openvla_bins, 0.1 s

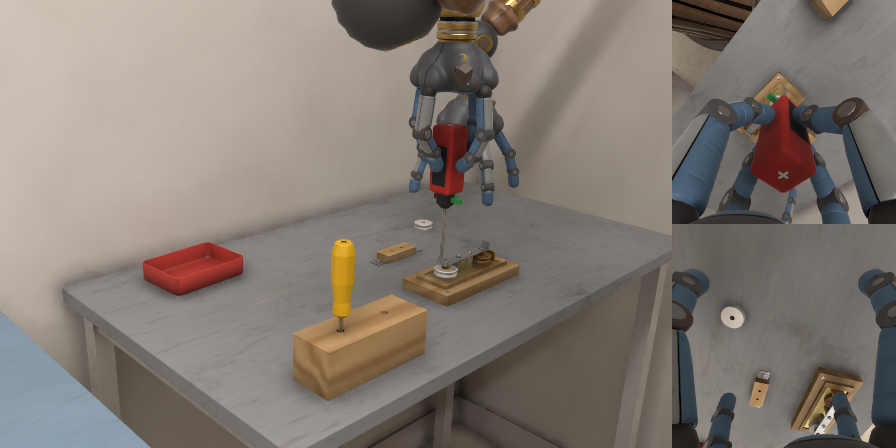R 266 -86 1500, -2 95 32, 23 32 -92, 195, tips 0 -110 179, 109 0 179, 0 109 179, -109 0 179. L 177 -103 1142, -2 95 31, -73 20 -65, 35, tips 0 27 179, 27 0 179, 0 -28 179, -28 0 179. Base. Camera 519, 2 -95 -32

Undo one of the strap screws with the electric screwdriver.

128 128 128 128 128 128 255 128 128 128 128 128 128 128 128 128 128 128 128 132 126 136 128 128 128 27 128 128 128 128 128 128 128 128 128 128 128 128 128 128 128
